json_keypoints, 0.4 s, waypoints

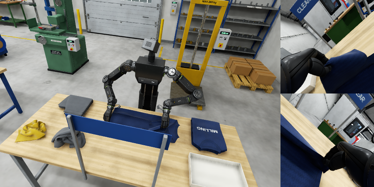R 480 -281 61, 33 0 -94, 94 1 33, 0, tips 14 38 102, 16 50 105, 4 48 105, -11 43 102, -23 45 92. L 489 209 156, 30 0 -95, -95 -1 -30, 0, tips 14 -39 102, 18 -51 105, 3 -50 104, -10 -47 102, -23 -49 92. Base. Camera 1448 153 1155, -80 -13 -58, -21 97 7
{"right": {"points": [440.1, -281.5, 174.5, 470.4, -281.5, 58.0, 489.2, -281.3, 64.6], "thumb": [13.7, 38.4, 101.9], "index": [15.7, 50.1, 105.3], "middle": [3.7, 47.9, 104.9], "ring": [-10.6, 43.1, 102.5], "little": [-23.3, 45.3, 92.0]}, "left": {"points": [452.7, 208.8, 270.9, 479.1, 209.2, 153.4, 498.2, 209.4, 159.3], "thumb": [14.3, -38.5, 101.7], "index": [18.2, -51.0, 104.9], "middle": [3.3, -50.0, 104.1], "ring": [-10.1, -46.6, 102.5], "little": [-23.2, -48.5, 91.9]}, "base": [0.0, 0.0, 0.000]}

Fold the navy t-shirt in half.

{"right": {"points": [437.3, -282.1, 173.9, 468.8, -282.1, 57.7, 487.6, -281.9, 64.5], "thumb": [16.7, 63.0, 87.8], "index": [16.4, 31.6, 97.5], "middle": [3.8, 38.5, 101.1], "ring": [-10.6, 42.5, 102.5], "little": [-23.4, 44.3, 92.0]}, "left": {"points": [447.3, 208.5, 270.2, 474.0, 208.9, 152.8, 493.0, 209.2, 158.8], "thumb": [14.8, -46.6, 98.4], "index": [17.5, -41.8, 101.8], "middle": [3.4, -47.8, 103.2], "ring": [-10.1, -46.8, 102.4]}}
